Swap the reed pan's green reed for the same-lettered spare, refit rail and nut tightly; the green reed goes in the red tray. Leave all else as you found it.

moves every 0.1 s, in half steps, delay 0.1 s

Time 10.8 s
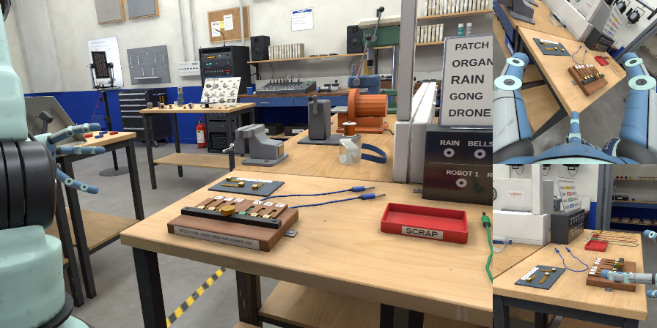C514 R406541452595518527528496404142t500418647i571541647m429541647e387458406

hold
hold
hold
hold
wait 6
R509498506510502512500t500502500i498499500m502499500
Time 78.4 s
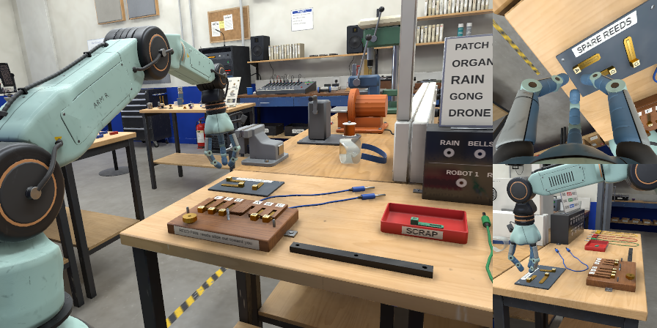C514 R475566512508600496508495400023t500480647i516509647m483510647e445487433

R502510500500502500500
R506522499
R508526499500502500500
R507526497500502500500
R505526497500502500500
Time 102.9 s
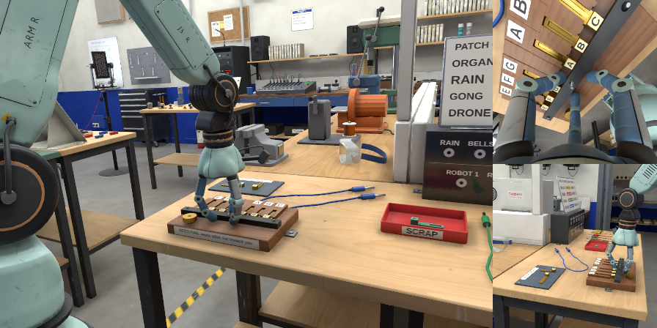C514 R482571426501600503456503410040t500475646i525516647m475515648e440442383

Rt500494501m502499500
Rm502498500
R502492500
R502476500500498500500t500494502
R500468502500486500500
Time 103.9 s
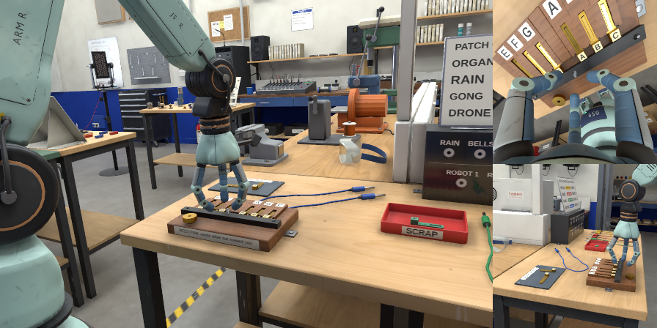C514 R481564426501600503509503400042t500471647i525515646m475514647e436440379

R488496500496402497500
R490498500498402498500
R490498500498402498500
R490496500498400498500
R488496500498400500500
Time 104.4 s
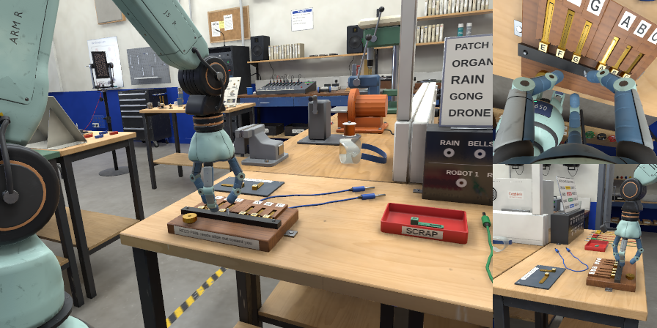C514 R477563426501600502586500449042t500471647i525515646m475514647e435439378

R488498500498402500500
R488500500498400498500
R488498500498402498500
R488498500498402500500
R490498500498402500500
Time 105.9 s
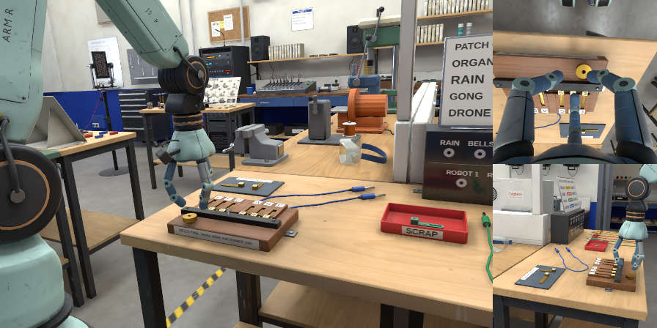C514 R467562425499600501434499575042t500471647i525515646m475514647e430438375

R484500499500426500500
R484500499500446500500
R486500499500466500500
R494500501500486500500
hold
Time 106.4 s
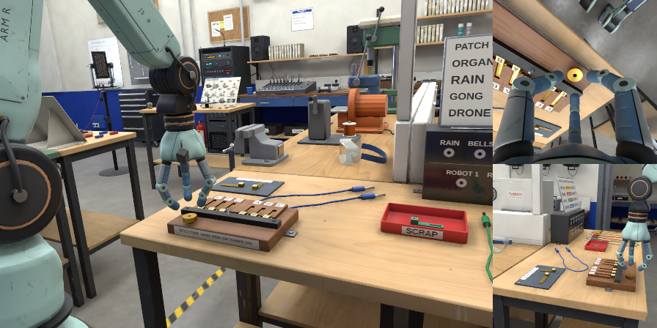C514 R462562425499600500405499531042t500471647i525515646m475514647e429437373

R500500500500500500500
hold
hold
R502520502
R502540502
R500544502
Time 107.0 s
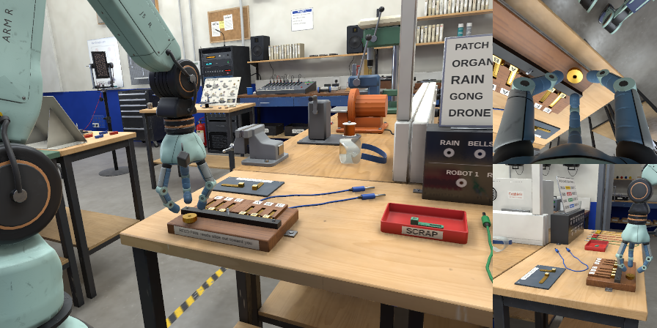C514 R463565425499600500405499531042t500471647i525515646m475514647e430438375

R500536502
R500520500
hold
R500502500
hold
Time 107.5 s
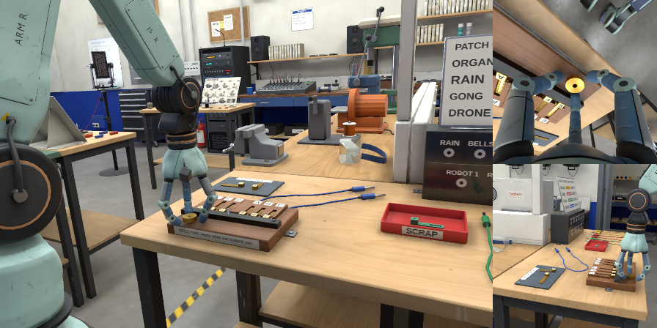C514 R462571426499600500405499531040t500471647i525515646m477514646e433440380

Rt500506500i496497500m502498501
hold
Rt500506500i496498500m503498501
Rt500506500i496498500m504497500
Rt500506500i496498500m504497500
Rt500506500i496498500m505497500
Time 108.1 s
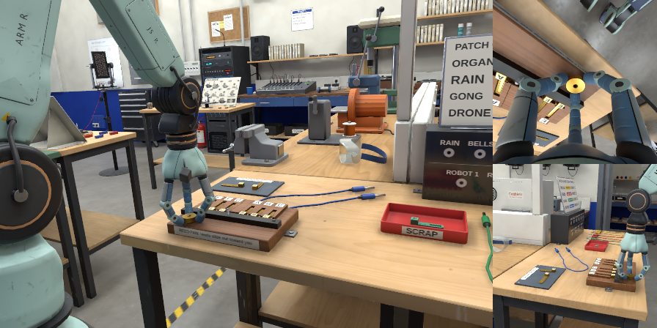C514 R463571426499600500405499531028t500479647i520512647m481511647e433440380

Rt500503499i497498499m503498499
Rt500508496i491495496m509494495
Rt500512493i485491492m515491491
Rt500514493i484490491m517490490
Rm516490491
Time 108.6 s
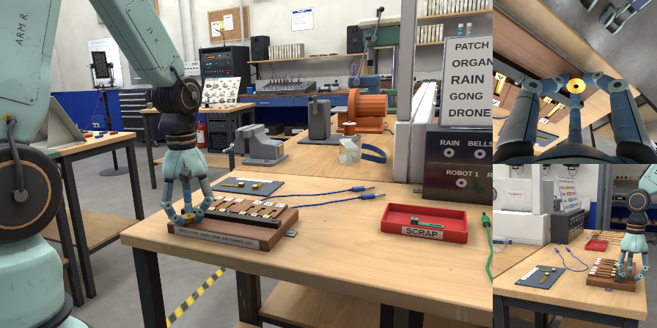C514 R463571426499600500405499531024t500482646i518511646m483511646e433440380

Rt500511495i487492493m513492493
Rt500509496i489493495m511493495
hold
hold
R500482500m512493494
R502466500500496500500
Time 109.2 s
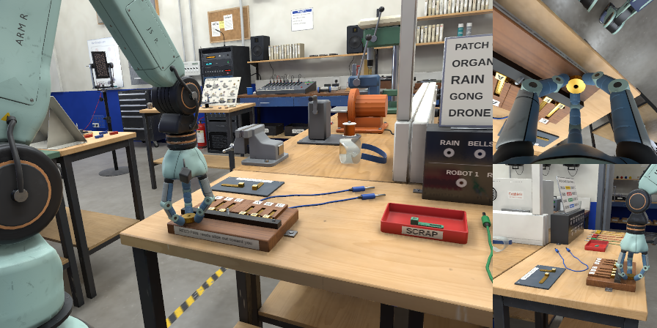C514 R463571426499600500405499531024t500482646i518511646m482511647e433440380

R512462500500482500500
R524466500498464500500
R540476501498440500500
R555488502500422500500t500511495i487492493m514492492
R560498503500420500500t500512494i485491492m516491491
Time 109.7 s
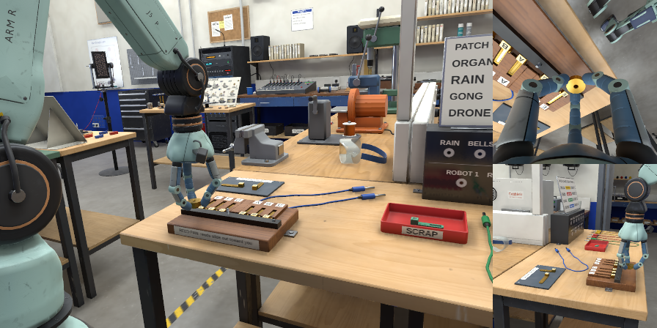C514 R469562426499600500400499496024t500482646i518511646m483511647e432439377

R560502503500428498500t500513494i485490492m516490491
R551506501500448498500
R536506501498468498500
R520504500498484498500
Rt500511495i487492493m513492493
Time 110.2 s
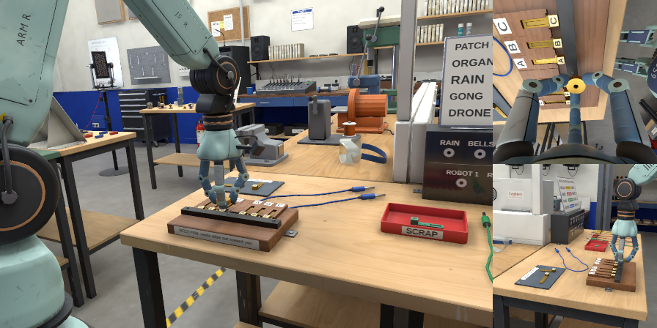C514 R482563426499600499413499450024t500482646i518511646m483510646e438441381

Rt500509497i489493495m511493495
R500498500
Rt500509496
R502504502
R502506502
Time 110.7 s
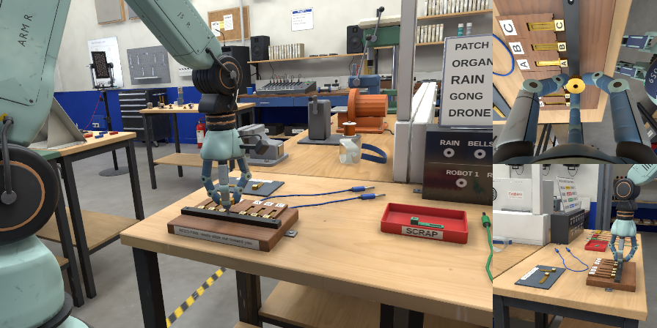C514 R483563427500600499414499448024t500481647i518511646m483510646e438441381

R502508502
R500508500
R500510500
R500510500t500511495i488492494m513493493
R500512500t500512495i486491493m515492492
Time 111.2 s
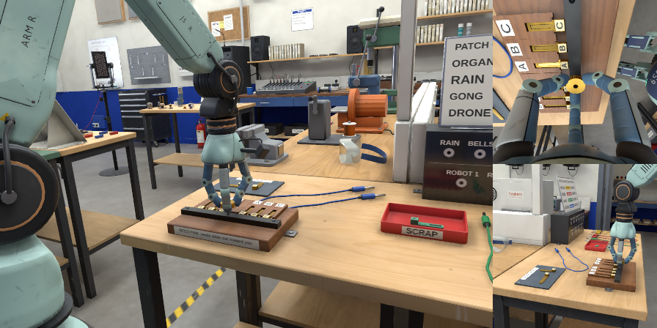C514 R483565427500600499414499448024t500481647i518511646m482510646e439442383

R500512500t500513494i485490492m517491491
R500510500
R500508500
hold
R500498500
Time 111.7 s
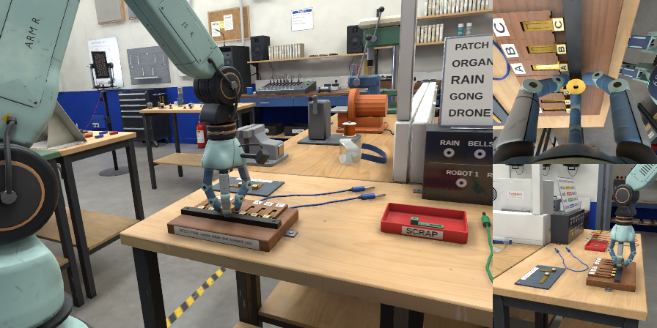C514 R483568427500600499414499448024t500482646i518511646m483511646e441443384

hold
hold
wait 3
R502500498500546500500t500514494i483490491m517490491
R502500498500592502500t500515493i482490490m518489490
R502500498500608502500
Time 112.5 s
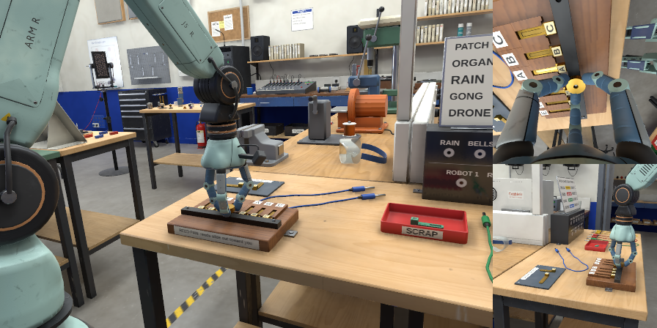C514 R483568427499600499402499480024t500482646i518510646m483511646e441443384

R502500498500610500500
R500500498500610500500
R500500498500608500500
R500500498500608502500
R500500498500610502500
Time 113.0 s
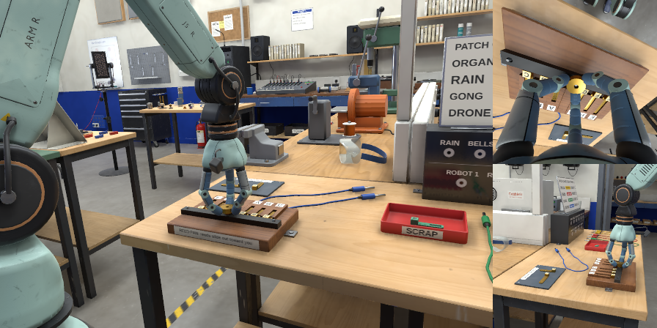C514 R483568427499600500425499567023t500482646i518511646m483511646e441442384

R500502498500610500500
R500500500500610500500
R500500500500608502500
R500502500500610502500
R500500500500610500500
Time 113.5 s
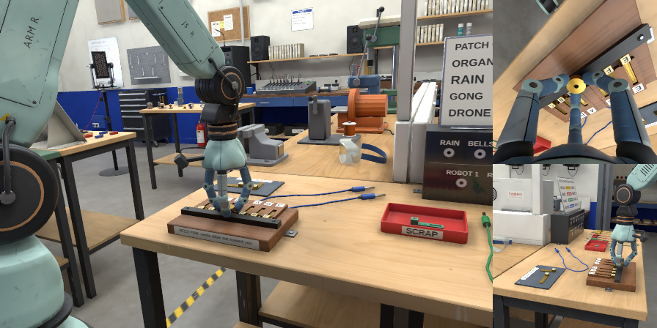C514 R483568426498600500519500598023t500482646i519510646m484511646e441442383

R500500500500610500500
R500502500500610502500
R500502502500610502500
R500500502500610500500
R500500502500610500500
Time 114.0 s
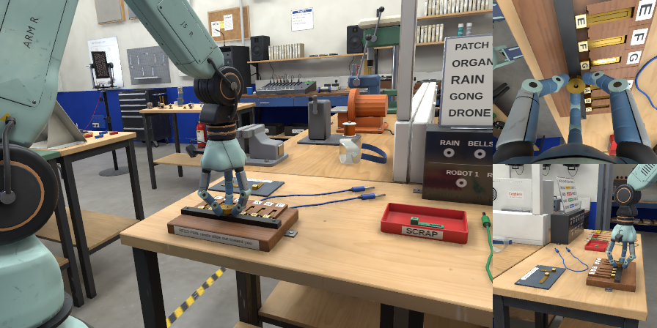C514 R483568426499600501594501533023t500482646i519510646m483511646e440442383

R500502502500610500500
R502502502500608500500
R502500502500610500500
R502500502500610500500
R502502502500608500500
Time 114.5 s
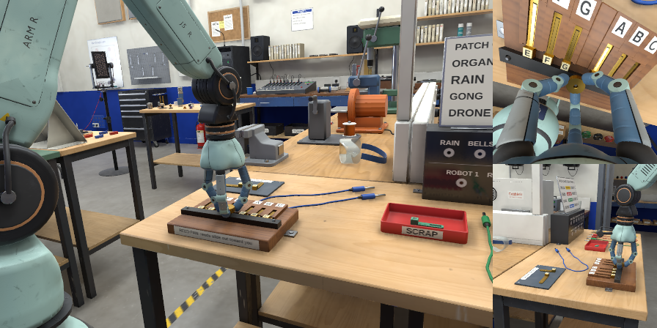C514 R483568427500600500576500435023t500482647i518510646m483510646e440442383

R502502500500610500500
R502500500500610500500
R502500500500610500500
R502502500500610500500
R502502500500602500500
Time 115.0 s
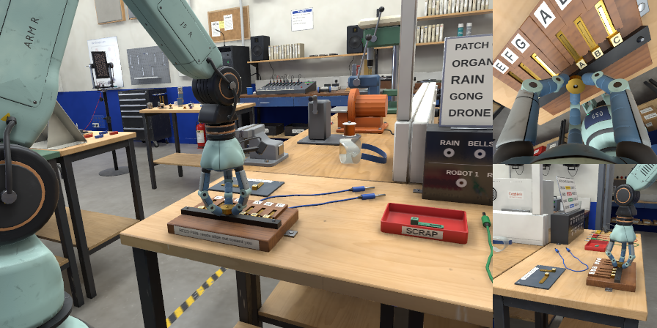C514 R483568427500600500482500402023t500482646i518511646m483510646e440442384

R502500500500562500500
R502500500500522500500m517488490
hold
hold
R500502500500496500500t500511495i486492493m514491493
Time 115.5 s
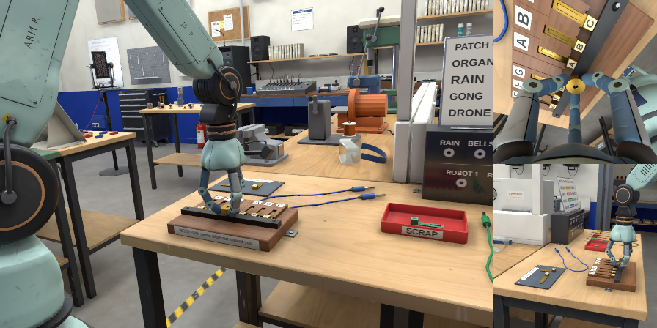C514 R483568427500600500447500415023t500482646i518511646m483510646e440442384

R500502500500484500500t500504498i495497498m505497498
R500500500500448500500t500499500i501500500m499501500
R500500500500412500500t500497500i503501500m498502500
R500502498500394500500t500495500i505502500m497503500
R498502498500392500500
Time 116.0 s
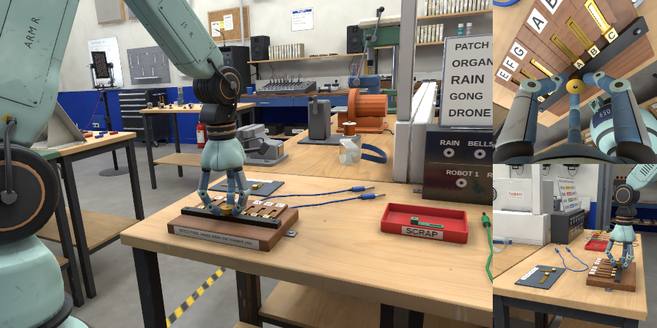C514 R483568427500600500491500400029t500479647i520512646m480511647e440442384

R498500498500390498500t500498500i501500500
R500498498500392498500t500498500
R500498498500392500500i500499500
R502500500500390500500
R502500500500392500500t500499500i501500501
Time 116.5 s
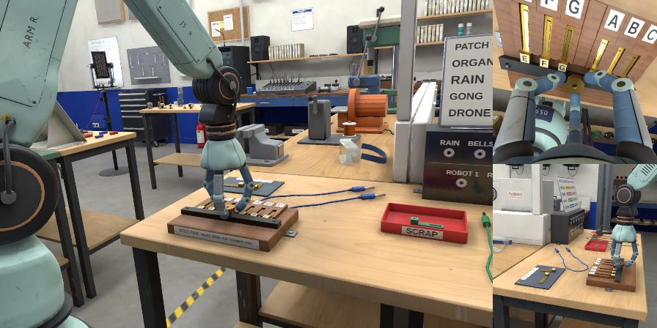C514 R483568427500600501581500442035t500475647i522513646m478513647e440442383

R500500500500392500500
R500500500500392500500
R500500500500390500500
R500500500500390500500
R500500500500392500500
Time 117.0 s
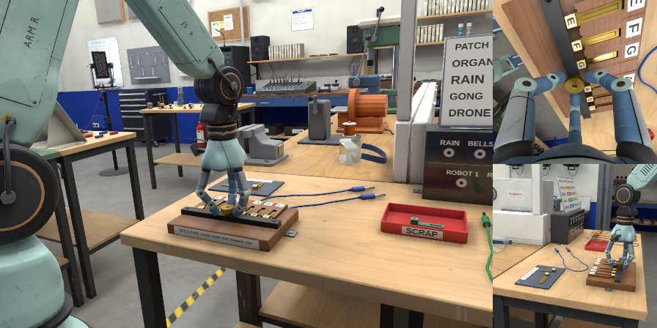C514 R483568427499600501592501540036t500474647i523513647m478513647e440442383

R500500500500392498500
R500500500502392498500
R500498500500392500500
R500498500500392500500
R500500500500390500500
